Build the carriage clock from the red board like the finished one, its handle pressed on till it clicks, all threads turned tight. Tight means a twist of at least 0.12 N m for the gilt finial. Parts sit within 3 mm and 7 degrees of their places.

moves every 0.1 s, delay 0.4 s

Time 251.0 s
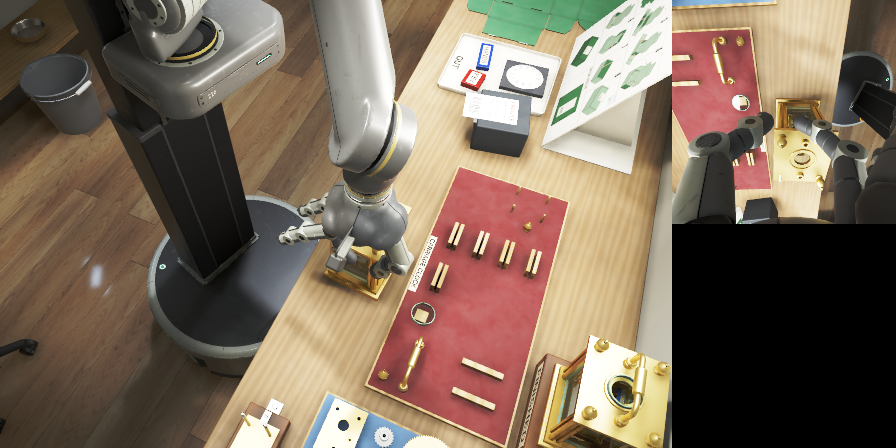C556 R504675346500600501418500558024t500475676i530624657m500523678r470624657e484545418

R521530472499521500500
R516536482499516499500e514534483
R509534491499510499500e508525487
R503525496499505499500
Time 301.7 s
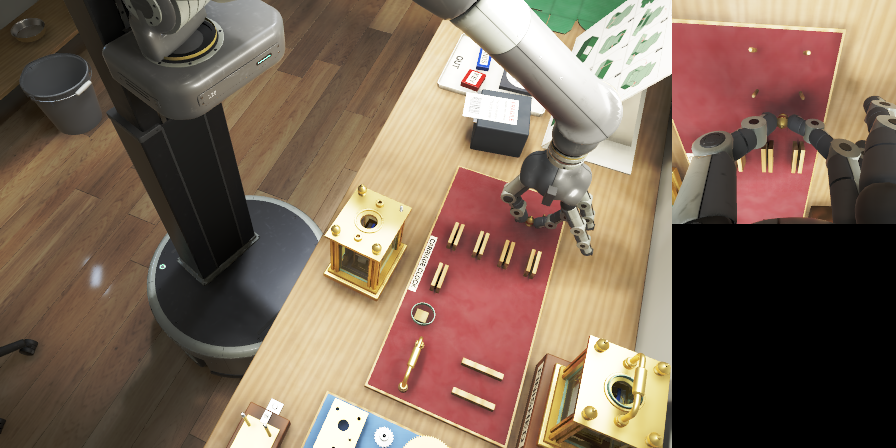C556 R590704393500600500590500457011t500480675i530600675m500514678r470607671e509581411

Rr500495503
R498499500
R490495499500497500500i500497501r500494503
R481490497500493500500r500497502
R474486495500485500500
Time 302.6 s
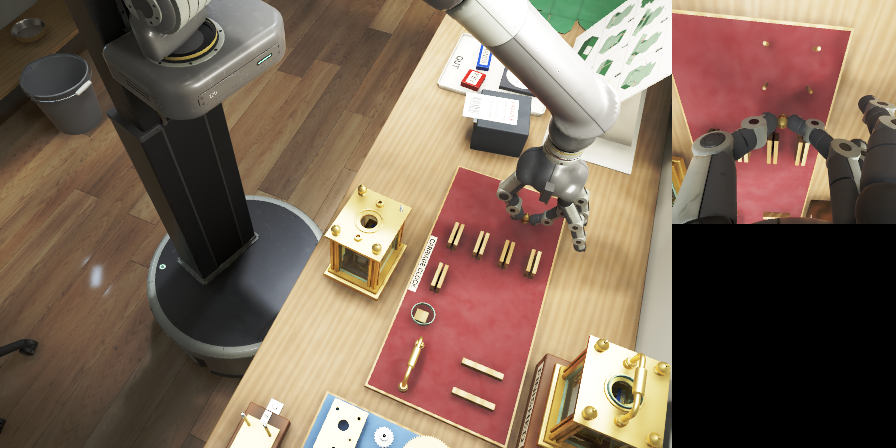C556 R584700392500600500594500465011t500480675i530595676m500514678r470601674e504573409

R475488496500464501500m500490496r500496502
R475488496500464501500
R476487496500464501500
R476487496500464500500
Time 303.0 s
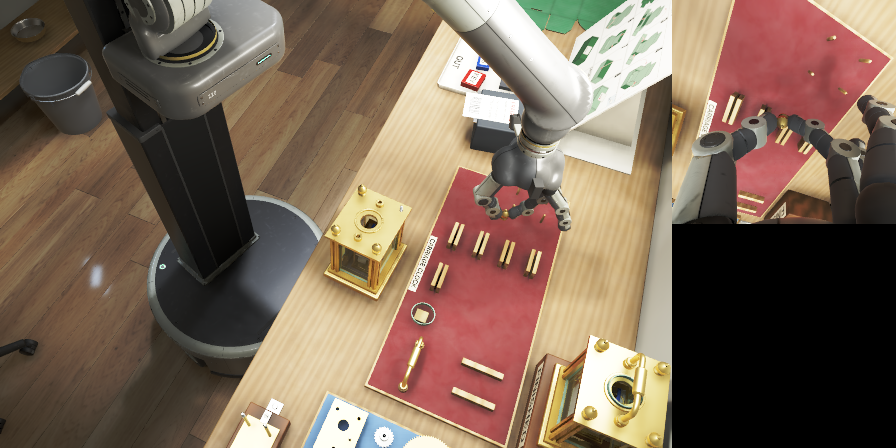C556 R572694390501600500599499513011t500480675i530595676m500514678r470600674e493563404

R476488496500464500500
R475488496500464501500
R476487496501464501500
R476487496500464501500
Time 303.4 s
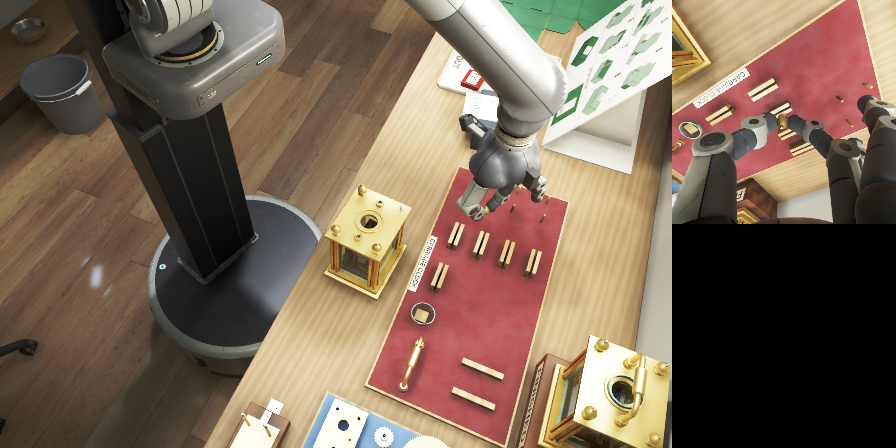C556 R561688388501600500576500564011t500480675i530595676m500514678r470596676e483556399

R475488496500464501500
R476488496500463501500
R476488496500464500500
R474487495500465500500
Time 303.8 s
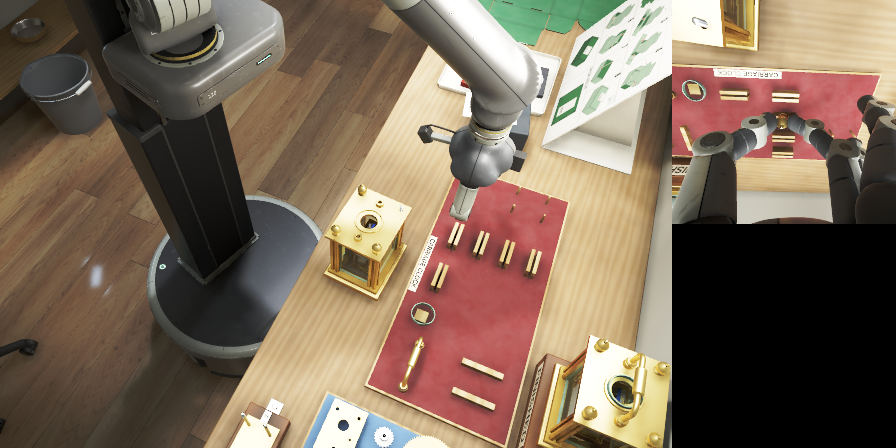C556 R550682386501600500530500595011t500480675i530595676m500514678r470596676e472551396

R472486495500466501500e471491495
R471487495501472501500
R471489495501480500500
R477495497500489500500
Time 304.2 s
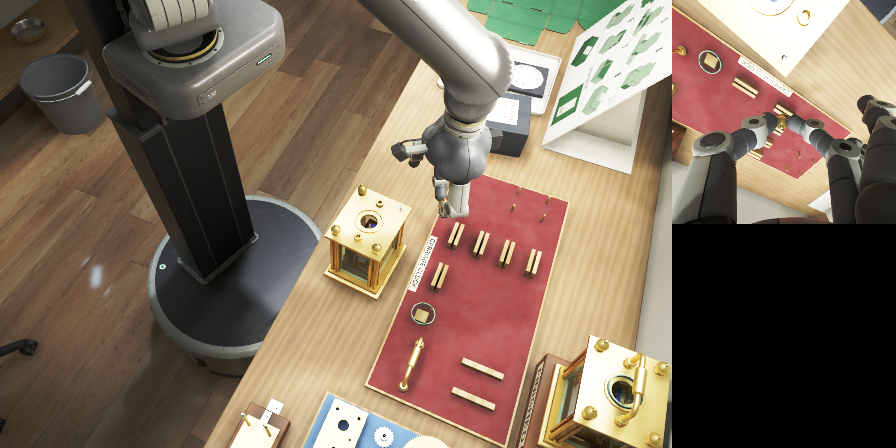C556 R539677385501600500474501597011t500480675i530595676m500514678r470596676e460545394

R485502499500496501500
R494503499
hold
hold
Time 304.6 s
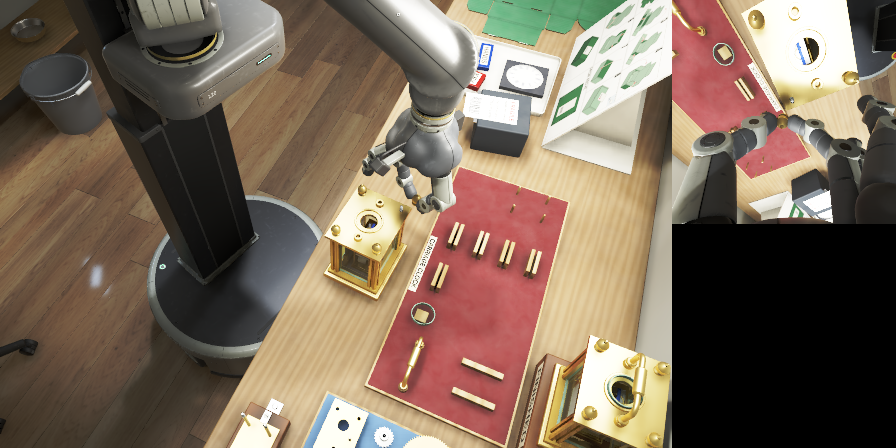C556 R527672382501600500440501580011t500480675i530595676m500514678r470596676e449541394

R500500501500500500500
hold
R499502500
R498504500
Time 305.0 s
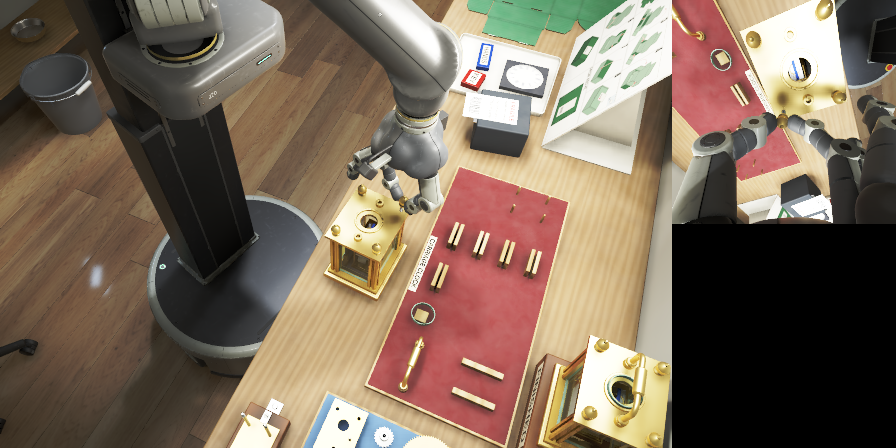C556 R524672382500600500439500579011t500480675i530595676m500514678r470596676e448541394

R499504500
R500504500
R500503500
R500502500
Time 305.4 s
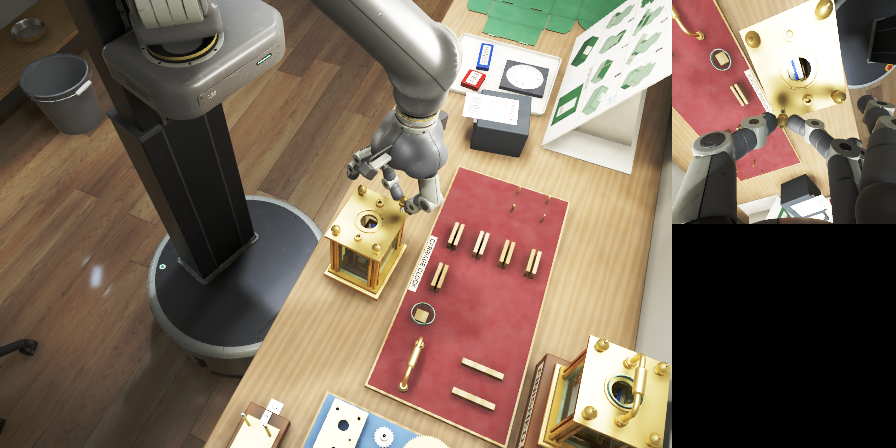C556 R524673382500600500439500579011t500480675i530595676m500514678r470596676e448541394

hold
hold
R500500500
hold
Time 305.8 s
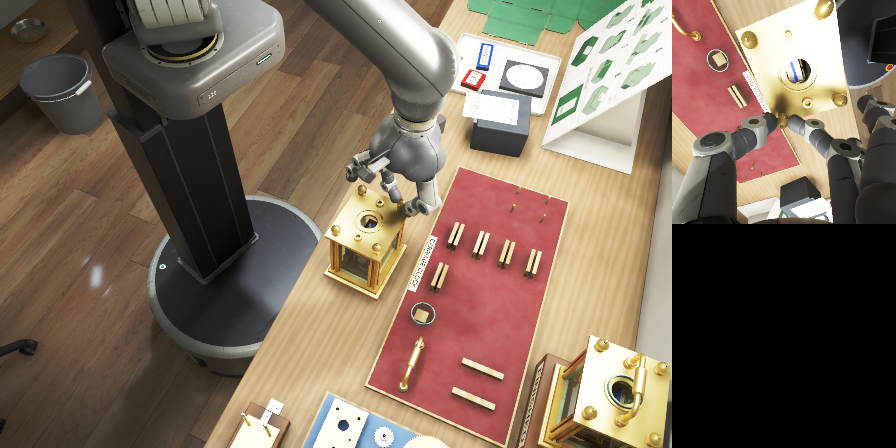C556 R524675382500600500439500579011t500480675i530595676m500514678r470596676e449542393

Rt500510496i500501500m500487495
R500502500t500516494i500503499m500479491r500502499
R500503500t500519492i500502499m500474487r500501499
R501503500i500499500r500499500
R500503500m500474487
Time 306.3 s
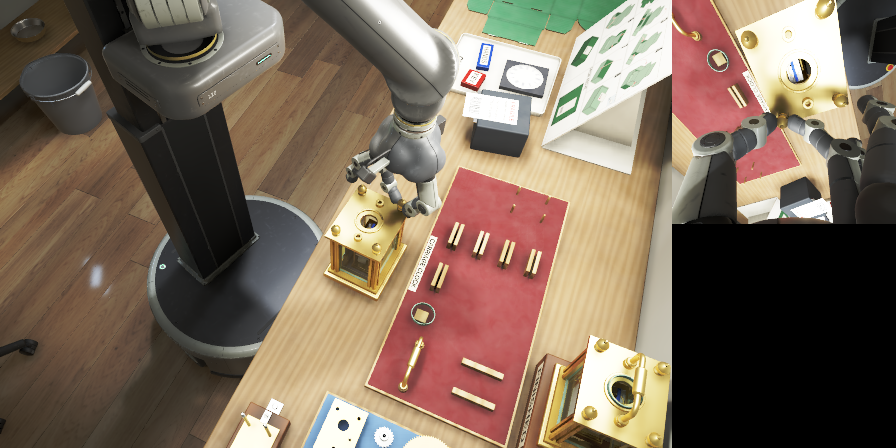C556 R524675382500600500439500579011t500480675i530595676m500514678r470596676e449542393

R501501500m500473487
R501500500500504500500
R501500499500522500500
R501500500500541500500
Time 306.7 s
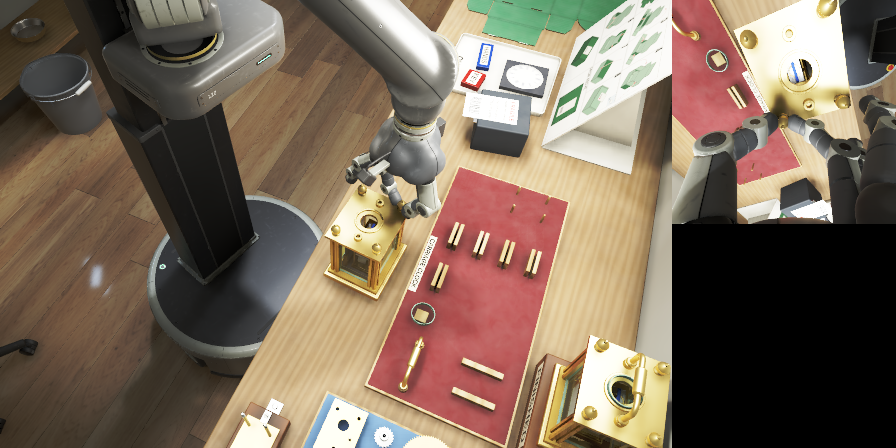C556 R524676382500600500439500579009t500481675i530595676m500514678r470596676e450543393

R500500500500550500500
R500500499500551500500
R500500499500551500500
R500500499500551500500
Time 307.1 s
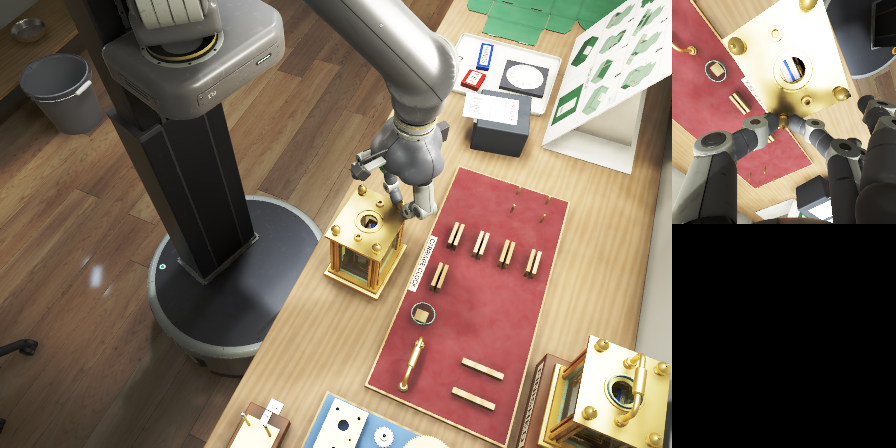C556 R524676382500600500468500595009t500482675i530595676m500514678r470595676e451541395

R500500499500550500500
R500500499500550500500
R500500499500551500500
R500500499500551500500
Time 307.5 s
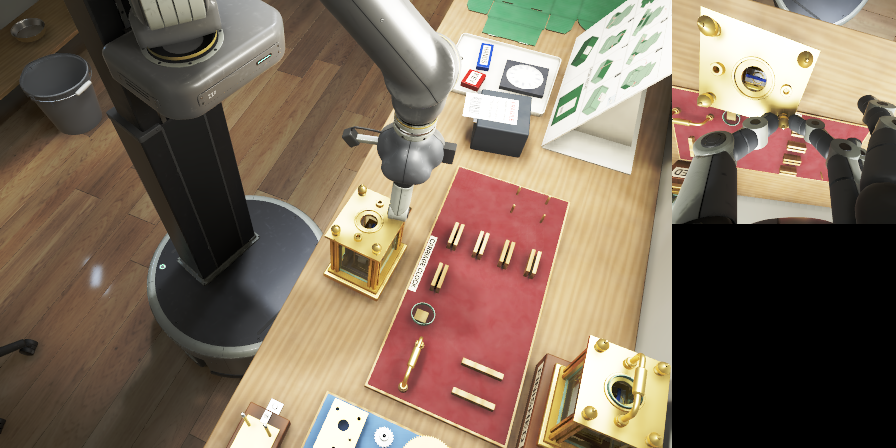C556 R524676382500600500545500589009t500482675i530595676m500514678r470595676e455538402

R499500500500551500500
R499500500500551500500
R499500500500550500500
R499500500500550500500
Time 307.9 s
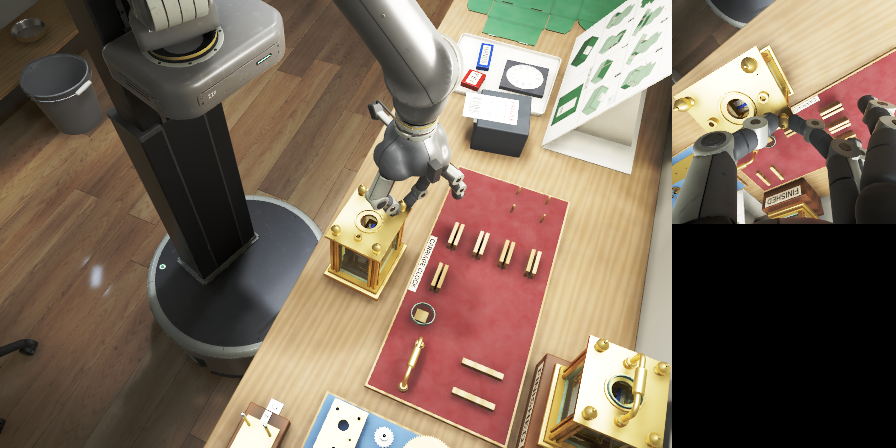C556 R524676382500600500595500532009t500482675i530595676m500514678r470595676e459537407

R499500500500551500500
R499500500500551500500
R499500500500550500500
R499500500500547500500t500513495m500478490
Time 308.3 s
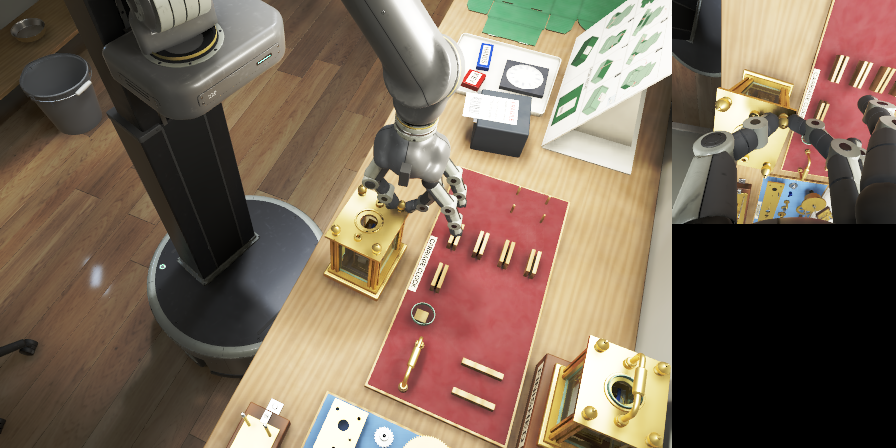C556 R524676382500600500589500455009t500482675i530595676m500514678r470595676e463536413

R499500501500532500500t500504498m500492497
R499500501500514500500t500499500m500501500
R499500501500502500500t500498500m500502500
R500500500500494500500t500497500m500502500
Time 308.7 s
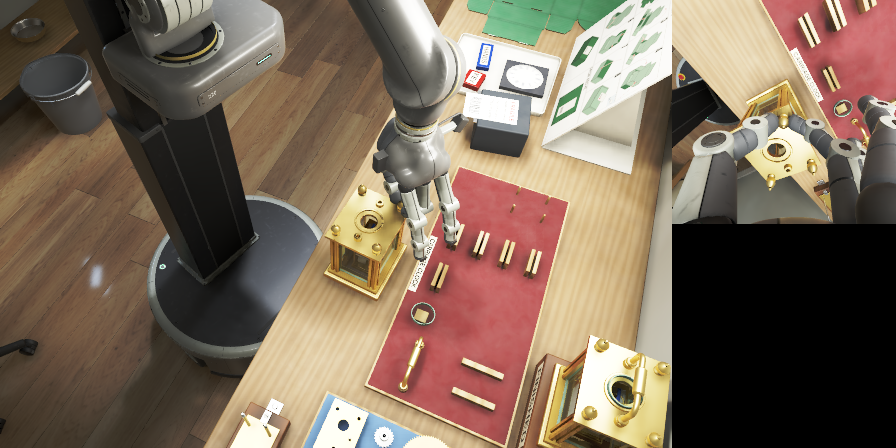C556 R524676382500600500533500406009t500482675i530595676m500514678r470595676e466535417

R500500500500476500500t500496500m500502499e494500492
R500500500500458500500
R499500500500450500500t500499500
R500500500500449500500t500502500
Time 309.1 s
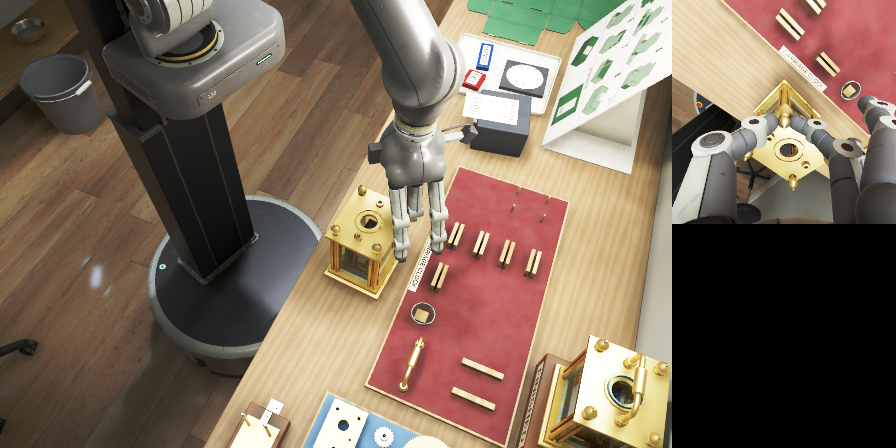C556 R524676382500600500523500403014t500480675i530595676m500517679r470595676e467535418

R500500500500450500500t500501500i500511495m500503500r500511494
R500500500500450500500
R500500500500450500500t500499501i500518489r500518489
R500500500500451500500t500498501i500516489r500517489
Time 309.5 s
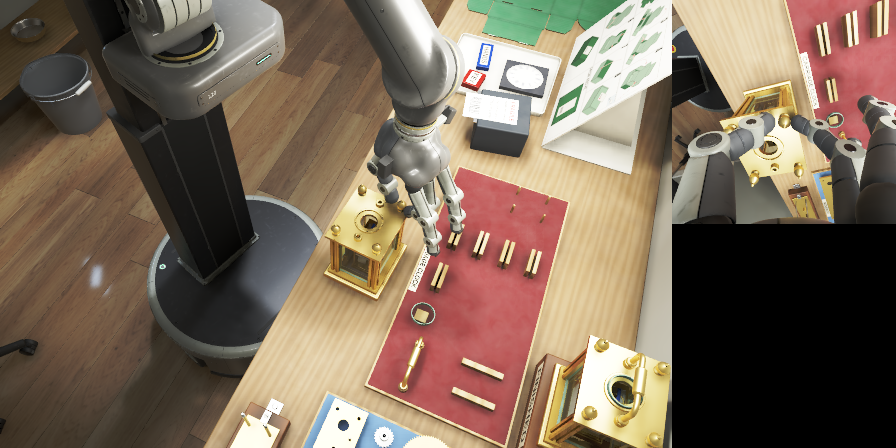C556 R524676382500600500576500435018t500477675i530595676m500519678r470595676e464535414

R500500499500450500500i500516489r500516489
R500500499500450500500r500511492
R500500500500451500500i500507495r500506495
R500500500500450500500r500503497
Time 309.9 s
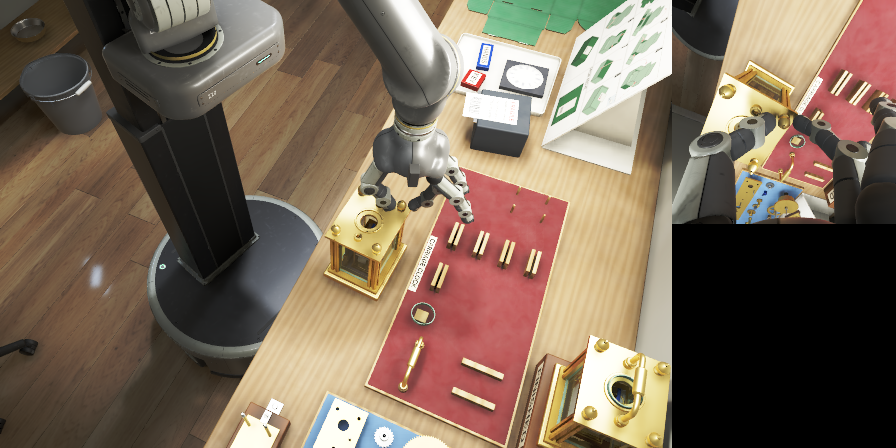C556 R524676382500600500600500507020t500478675i530609669m500521678r470609668e461536410

R500500500500450500500i500502498e490506484
R500500500500450500500
R500500500500451500500i500503497r500501499
R500500500500451500500
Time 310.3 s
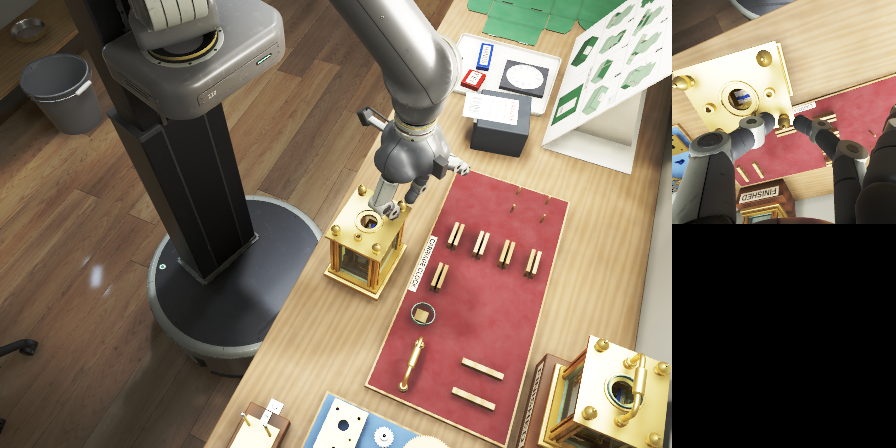C556 R524676382500600500559500581021t500477676i530623659m500522678r470623658e456538403

R500500500500450500500
R500500499500453500500t500504500i500502498m500497500
R500500500500468500500m500496500
R500500500500484500500t500505500
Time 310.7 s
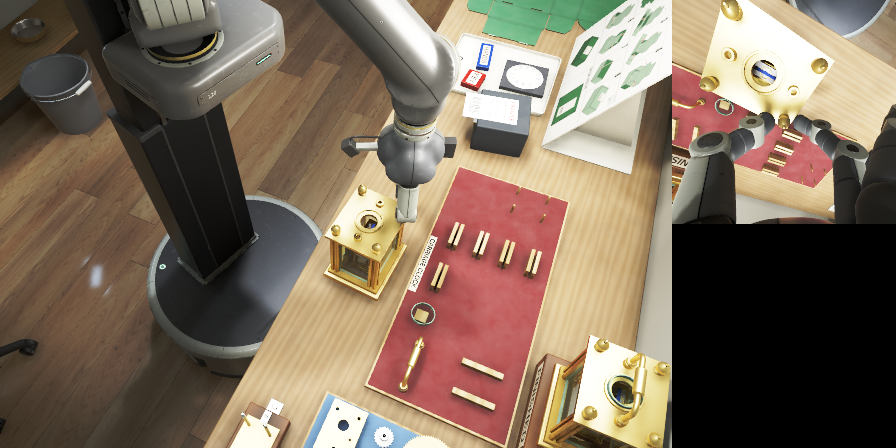C556 R524676382500600500495500600022t500477676i530622659m500522678r470624657e453540398

Rt500505500i500503497m500496500
R500500500500499500500m500496500
Rt500501500m500500501
R500500501t500506497i500502498m500490496r500498502
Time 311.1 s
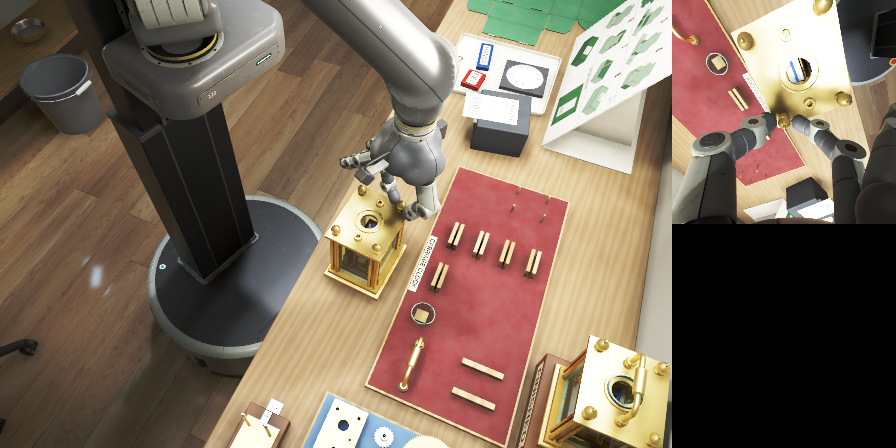C556 R524676382500600500440500580016t500480676i530621660m500519678r470624657e450542393

Rt500513494i500499501m500479490r500495504
Rt500518492i500495504m500472486r500493506
R500500500500512500500t500518492i500493506r500492506
R500499501500533500500t500518492i500492506r500492506
R500499501500547500500i500493505r500492506
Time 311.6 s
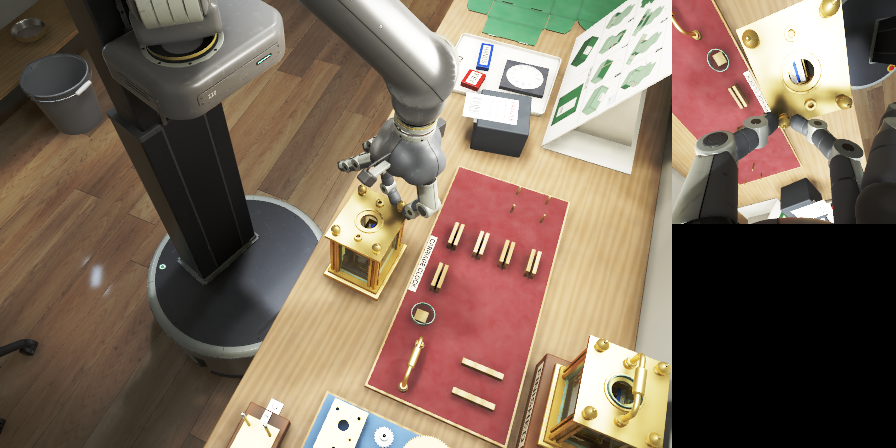C556 R524676382500600500438500579011t500482675i530620662m500516678r470623658e450543393

R500499500500551500500i500495503r500492505
R500499500500551500500r500492505
R500499500500550500500i500501499r500492505
R500499500500550500500r500492504
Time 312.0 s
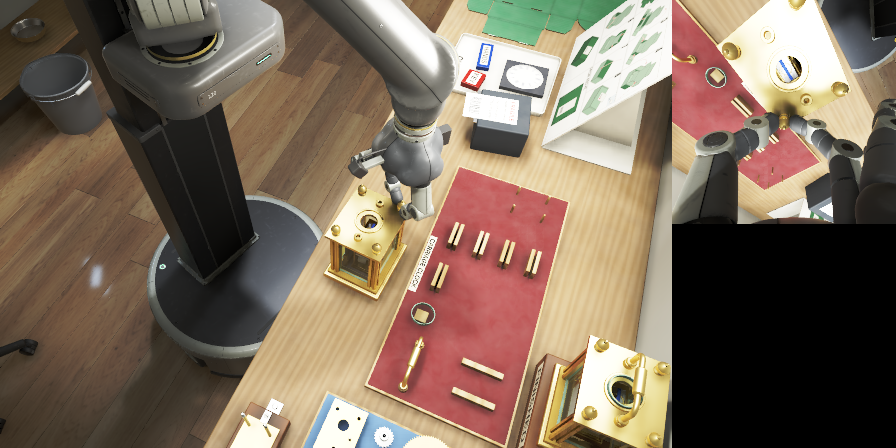C556 R524676382500600500468500595009t500483675i530611668m500515677r470615664e451542395

R500499500500551500500r500492504
R500499500500551500500r500493504
R500499500500551500500
R500499500500550500500r500495503
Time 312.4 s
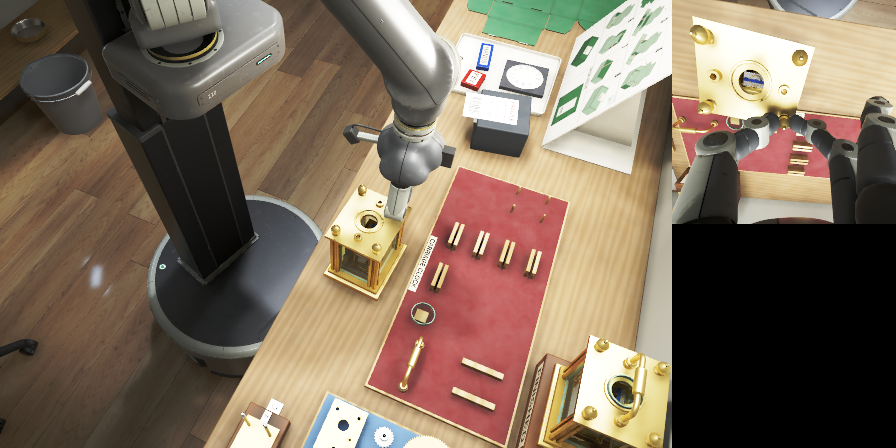C556 R524676382500600500544500590009t500483675i530603673m500515677r470605671e455539401

R500499500500550500500
R500499500500551500500
R500499500500551500500
R500499500500550500500e505498509
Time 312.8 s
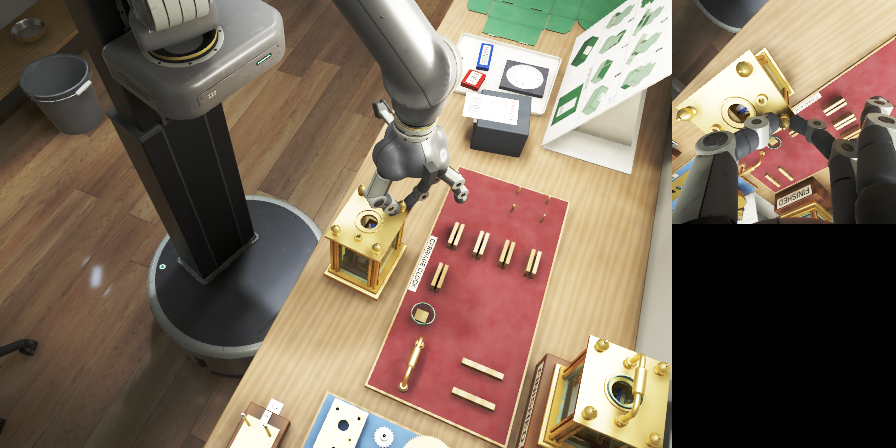C556 R524676382500600500597500523009t500483675i530603673m500515677r470597675e460537408

R500499500500550500500
R500499500500551500500
R500499500500551500500
R500499500500540500500t500509497i500503499m500486495
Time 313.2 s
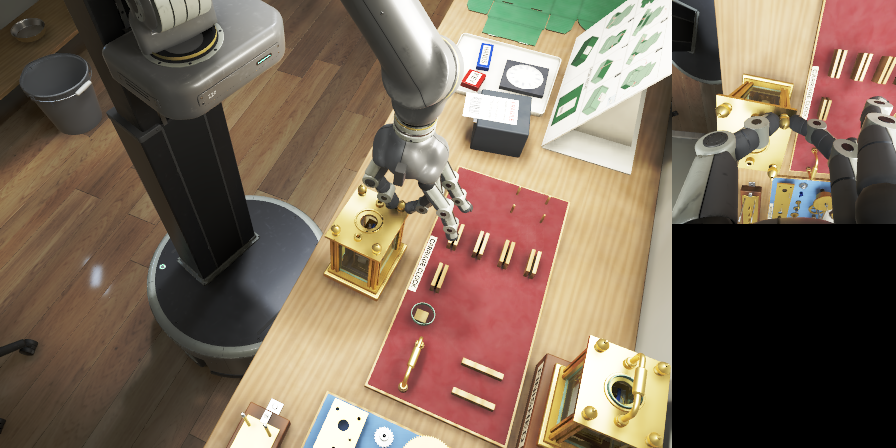C556 R524676382500600500585500447009t500483675i530603673m500515677r470595676e463536413

R500499500500522500500t500501500i500501500m500499500
R500499500500508500500t500498500m500501500
R499499500500499500500t500497500m500502500
R499500500500485500500t500497499m500503499
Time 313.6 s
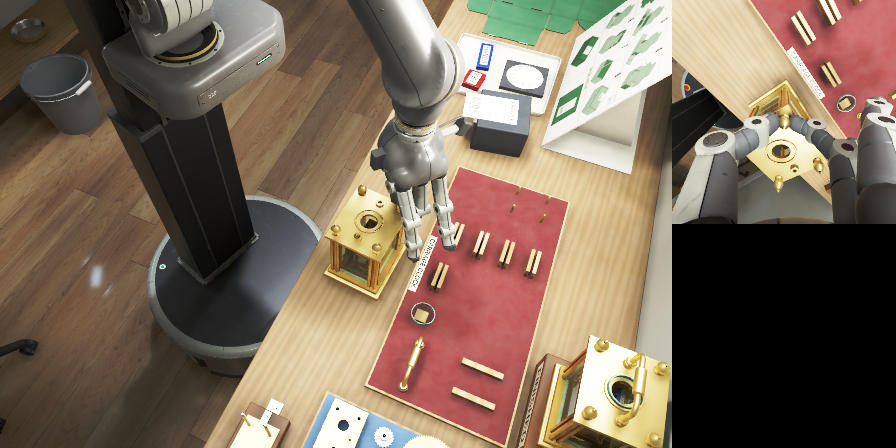C556 R524677382500600500528500404010t500483675i530603673m500516677r470595676e466535417

R499500500500466500500i500502499r500502499
R500500501500453500500t500498500i500504498r500504498
R500500500500450500500i500510494m500501500r500512494
R500500500500450500500t500498501m500501501r500519489
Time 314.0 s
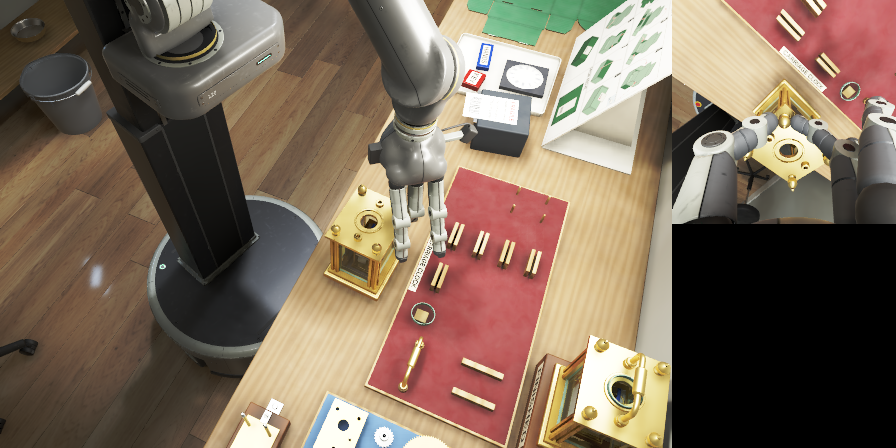C556 R524676382500600500525500403015t500480676i530603674m500518678r470595676e466535418

R500500500500450500500i500513490m500501501r500519488
R499500500500450500500r500516489
R499500500500450500500i500512491r500511491
R500500500500450500500t500498500
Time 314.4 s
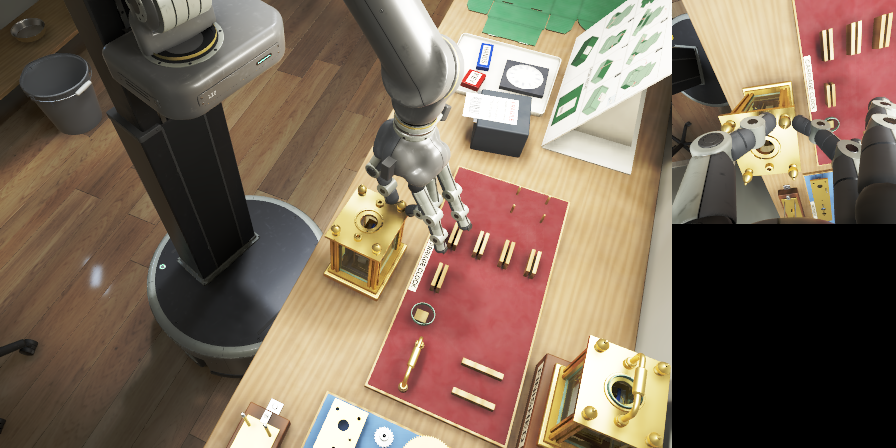C556 R524676382500600500582500442019t500478675i530607671m500520677r470602673e464535414

R500501500500451500500e491504485
R500500500500451500500t500499500i500503498r500502498
R500500500500450500500r500502499
R500500500500450500500i500501499
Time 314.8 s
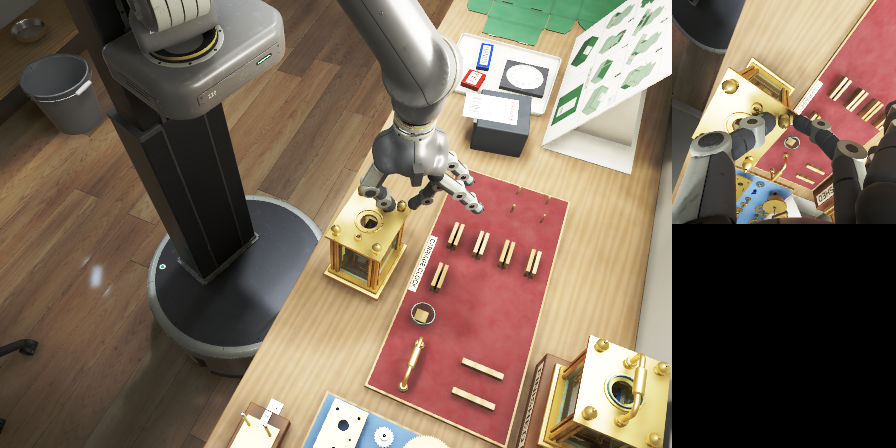C556 R524676382500600500596500526021t500477676i530622660m500521678r470622659e459536408

R500500500500450500500
R500500499500450500500i500502498
R500500500500451500500
R500500500500451500500
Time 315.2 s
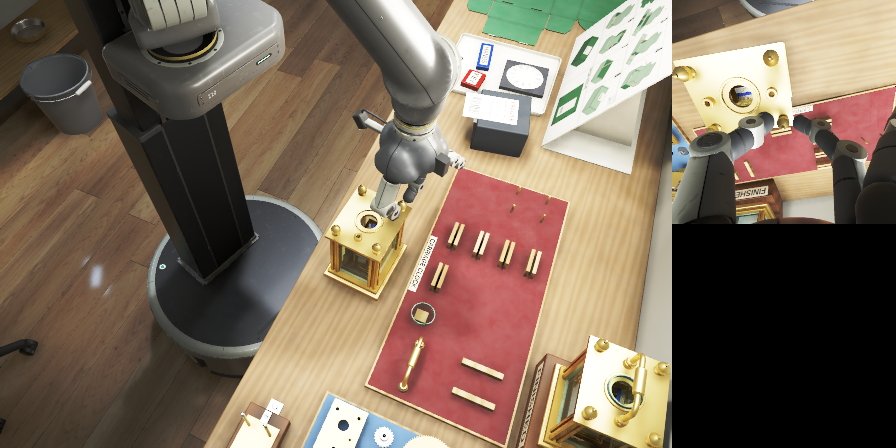C556 R524676382500600500551500586022t500476676i530623658m500521678r470625657e455538402

R500500500500450500500
R500500500500460500500t500505500i500502498m500495500
R500500500500477500500
R500500500500490500500t500505500m500495500
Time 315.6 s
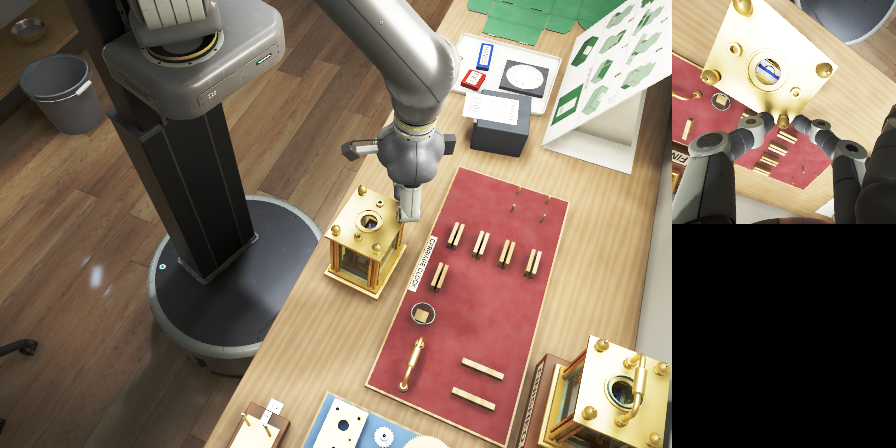C556 R524676382500600500476500597022t500476676i530623659m500521678r470624657e452541396

Rt500505500m500495500
Rt500499500m500495500
Rt500506497i500501499m500490496r500499501
R500500501500500500500t500513494i500498502m500480490r500495504
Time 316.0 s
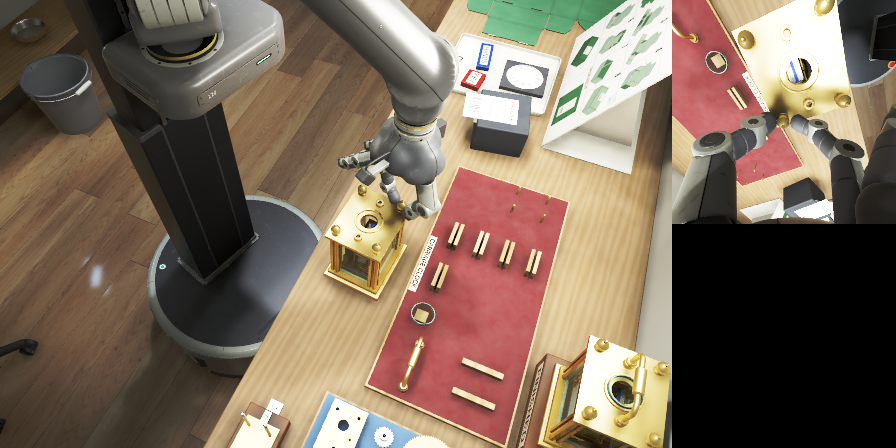C556 R524676382500600500439500579014t500480676i530622659m500517678r470624657e450542393

R500500500t500520491i500494505m500473485r500491507
R500499500500504500500i500492506r500492507
R500499500500522500500i500492506m500474487r500492506
R500499500500541500500i500494504r500492506
R500499500500549500500i500498502r500492505
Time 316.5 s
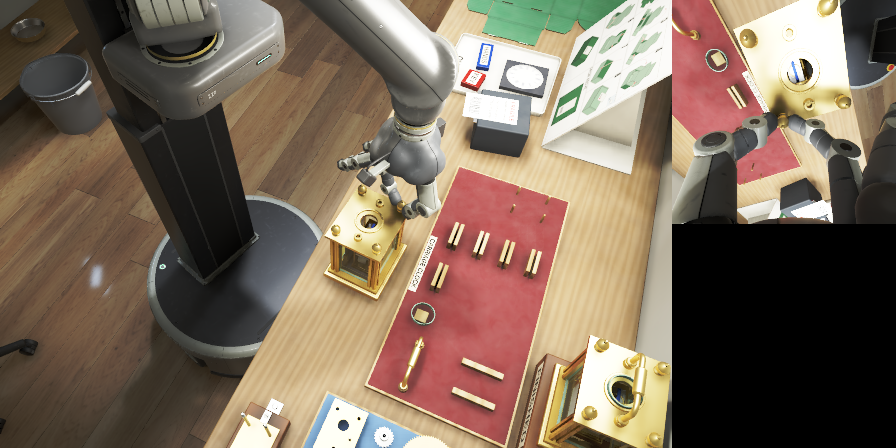C556 R524676382500600500438500579010t500481675i530619662m500514677r470620661e450542393

R500499500500551500500r500492505
R500498500500551500500i500501499r500492505
R499499500500551500500r500492505
R499499500500551500500i500497502e506496511
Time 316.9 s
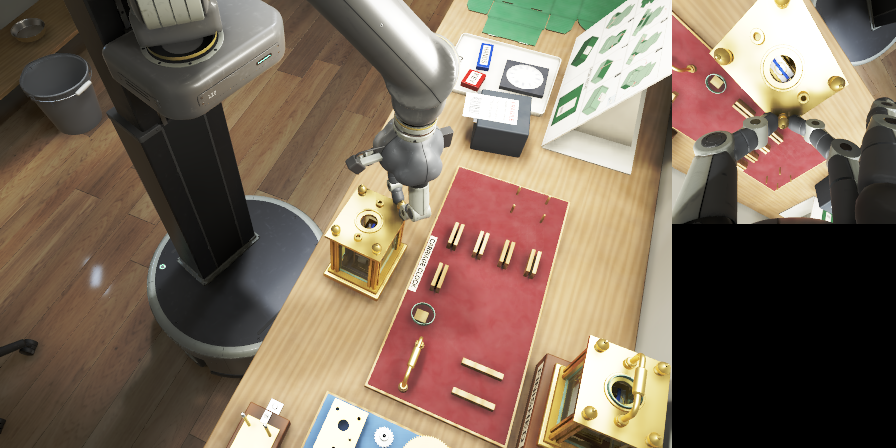C556 R524677382500600500477500597009t500482675i530607671m500514677r470612668e452541396

R499498500500550500500i500496502
R499499500500550500500
R499499501500551500500
R499498501500551500500t500518493i500496502
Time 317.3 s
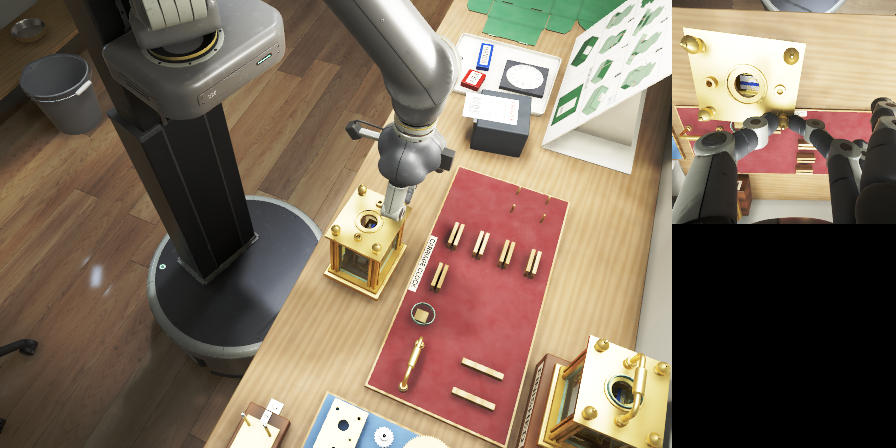C556 R524677382500600500561500579009t500482675i530607670m500514677r470601674e456538403

R499499501500551500500
R499499501500551500500i500495502m500473486
R499498501500550500500
R499499501500550500500i500496501
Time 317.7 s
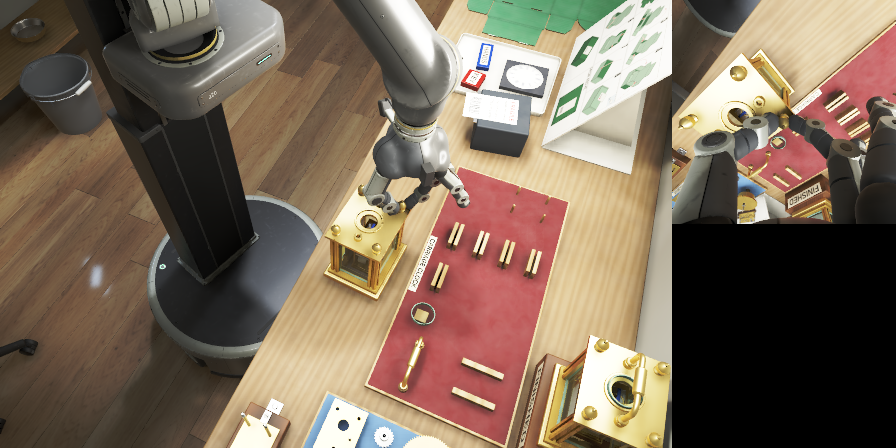C556 R524677382500600500599500513009t500482675i530603673m500515678r470600675e460536408

R500499501500551500500i500496502
R500498501500551500500
R500499501500547500500t500513495i500499501m500478490
R500499501500531500500t500504498i500501499m500492497
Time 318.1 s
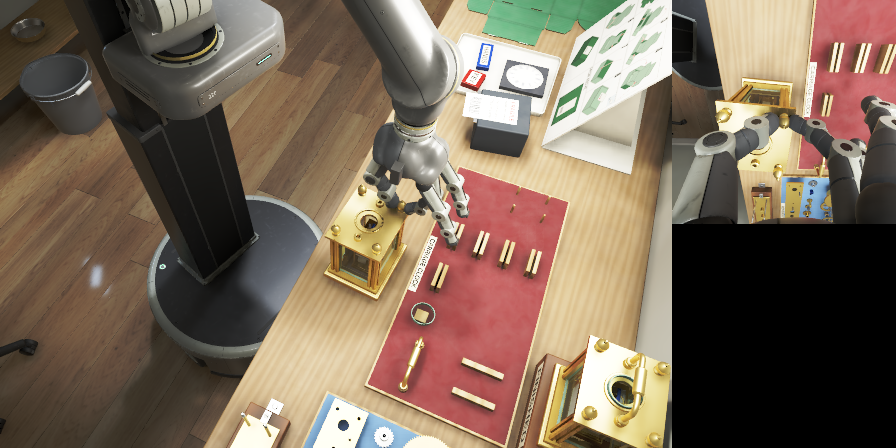C556 R524677382500600500579500439009t500483675i530598675m500515678r470600675e464535414

R499498501500514500500t500499500m500501500
R499499500500503500500t500498500m500502500
R500499500500494500500t500497500m500502500
R500500500500475500500t500496500m500503500
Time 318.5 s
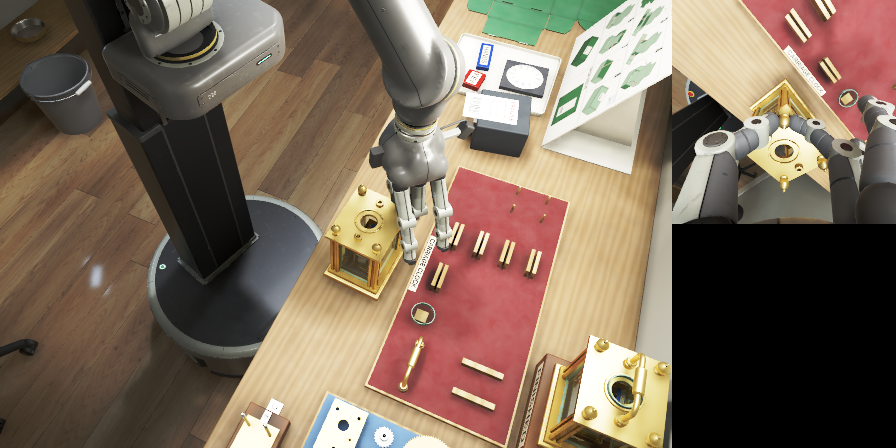C556 R524677382500600500528500404010t500482675i530595676m500515678r470600675e466535417

R500500500500458500500
R499500500500451500500t500498500
R499500500500450500500i500513493r500512493e490501486
R500500500500450500500t500499500i500517491r500518488
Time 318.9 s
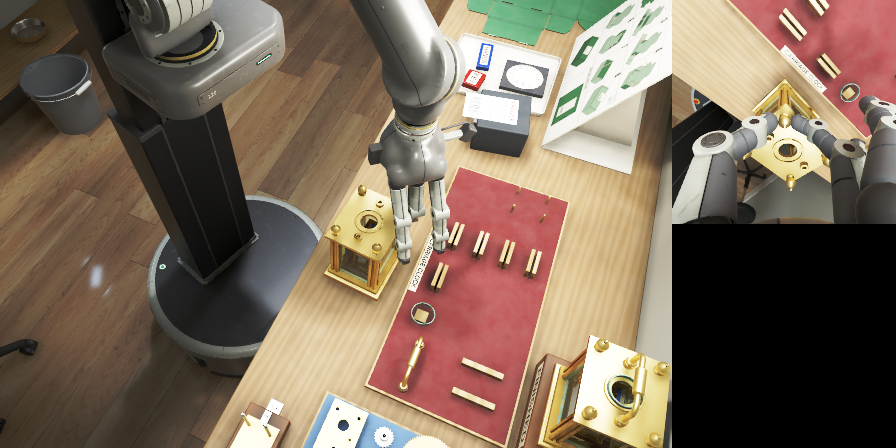C556 R524676382500600500538500407016t500479675i530596675m500519678r470600675e466535417

R500500499500450500500i500521487r500517488
R500500500500450500500i500515490m500501499r500510492
R499500500500451500500i500509493r500508494
R499500500500451500500i500505496m500501500
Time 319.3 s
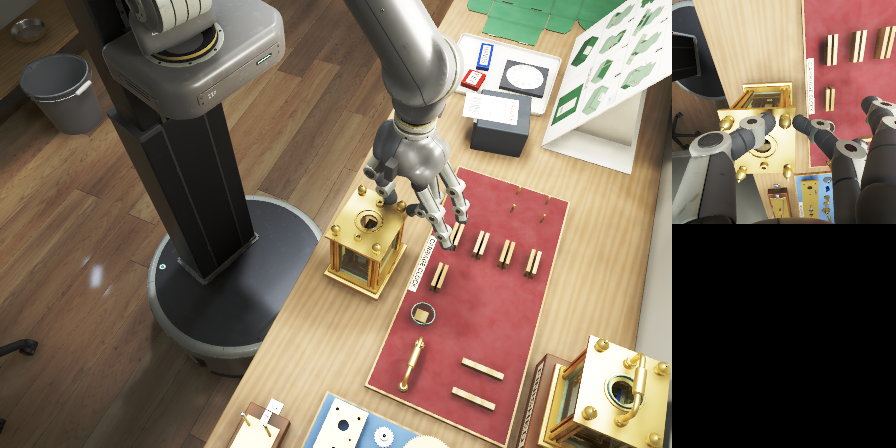C556 R524676382500600500591500459020t500478675i530606670m500521678r470610669e462536412

R500500500500450500500i500503497r500509493
R500500500500450500500i500503497
R500500500500450500500i500503498
R500500500500450501500
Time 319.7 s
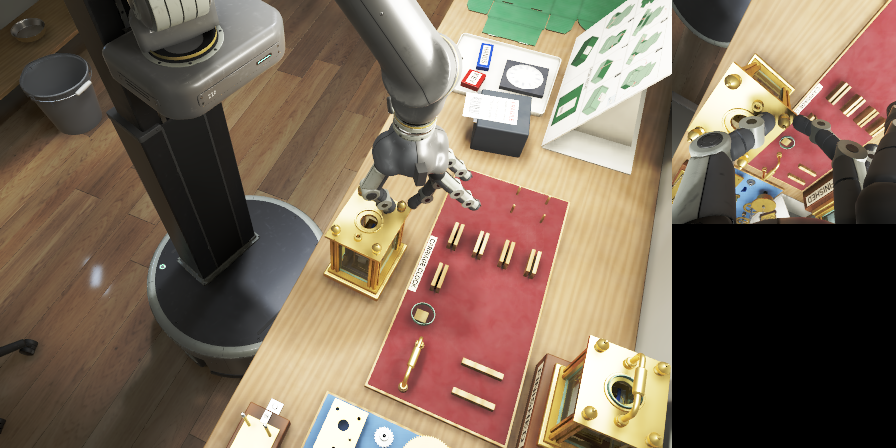C556 R524676382500600500594500535021t500477675i530621660m500521678r470619662e459537407

R500500500500451501500i500501499r500502498
R501500500500451500500
R500500500500450500500
R499500500500450500500r500503497
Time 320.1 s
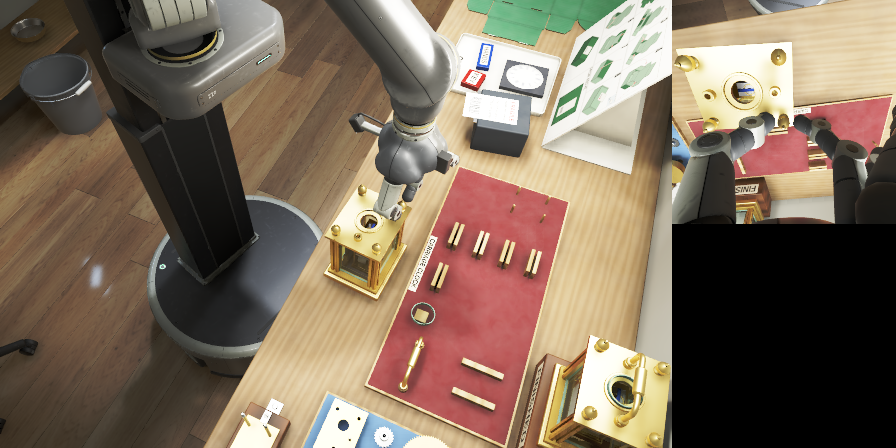C556 R524676382500600500542500591022t500477675i530625657m500522678r470623659e455538401

R500500500500453500500t500503501m500495500r500502498e490508484
R500500500500468500500t500504501
R500500500500485500500t500504500m500494500
R500500501500495500500t500506500m500494500
